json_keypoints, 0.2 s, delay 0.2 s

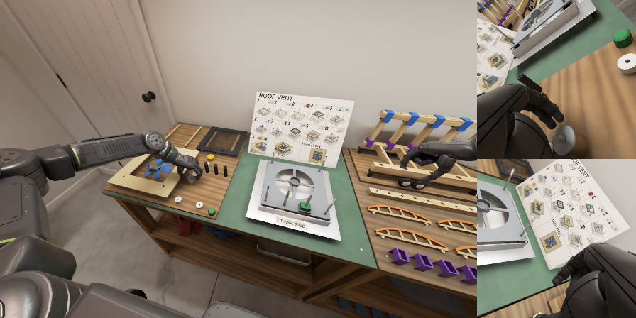R 541 -361 226, -1 0 -100, 81 58 0, 24, tips 13 14 105, 13 65 106, 5 37 62, -8 33 56, -18 32 50. L 496 322 43, 0 0 -100, -38 92 0, 40, tips 13 -13 104, 20 -66 105, 6 -66 105, -9 -34 56, -18 -33 50. Base. Camera 134 22 542, 71 19 -68, 26 -97 0
{"right": {"points": [541.7, -361.8, 346.0, 522.8, -374.3, 226.1, 558.8, -348.5, 225.9], "thumb": [12.6, 13.7, 104.7], "index": [12.8, 64.6, 105.5], "middle": [5.1, 36.5, 62.4], "ring": [-8.4, 33.4, 55.7], "little": [-18.1, 32.5, 50.4]}, "left": {"points": [497.0, 321.8, 163.1, 485.0, 349.2, 43.1, 508.0, 293.9, 43.1], "thumb": [12.6, -13.2, 104.4], "index": [20.0, -65.5, 105.2], "middle": [5.5, -65.8, 105.2], "ring": [-8.6, -33.6, 55.6], "little": [-18.1, -33.2, 50.3]}, "base": [0.0, 0.0, 0.000]}

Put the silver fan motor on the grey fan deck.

{"right": {"points": [541.3, -362.1, 345.8, 522.4, -374.6, 225.9, 558.5, -348.8, 225.8], "thumb": [12.6, 13.3, 104.7], "index": [12.7, 64.4, 105.5], "middle": [5.1, 36.6, 61.8], "ring": [-8.5, 33.7, 55.4], "little": [-17.7, 32.9, 50.0]}, "left": {"points": [496.6, 322.0, 159.5, 486.1, 346.8, 39.5, 506.7, 297.0, 39.6], "thumb": [12.6, -18.2, 104.4], "index": [20.0, -60.5, 105.2], "middle": [5.5, -60.8, 105.2], "ring": [-8.6, -33.6, 55.4], "little": [-17.8, -33.3, 50.4]}, "base": [0.1, 0.2, 0.000]}
